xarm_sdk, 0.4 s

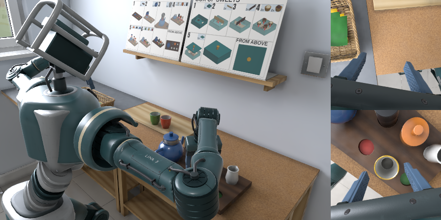R 316 -349 102, 14 16 -98, 76 -66 0, 72. L 346 368 224, 24 -9 -97, -34 -94 1, 77. Base. Camera -306 -769 631, 67 63 -40, 69 -73 1
right.set_servo_cartesian([316.3, -349.4, 102.0, -179.9, -12.5, 49.0])
right.set_gripper_position(558)
left.set_servo_cartesian([345.6, 367.7, 224.4, 179.6, -15.2, -19.6])
left.set_gripper_position(597)
base.move(0.0, 0.0, 0.0)

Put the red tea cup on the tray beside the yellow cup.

right.set_servo_cartesian([315.7, -350.0, 115.5, -179.8, -12.5, 49.0])
left.set_servo_cartesian([345.7, 367.6, 224.4, 179.6, -15.2, -19.6])
base.move(0.0, -0.1, 0.0)
